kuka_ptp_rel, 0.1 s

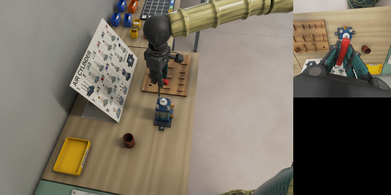R joints 151 36 47 100 -45 -84 45, 672 -188 258, 0 0 -100, 2 100 0, 17. Torso joints 453. Base. Camera 403 276 921, 33 -46 -83, -86 -51 -7

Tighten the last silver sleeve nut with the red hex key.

PTP_REL {A1 1.82, A2 -1.97, A3 -3.10, A4 -0.06, A5 2.12, A6 1.42, A7 10.67}
GRIP(0.0)
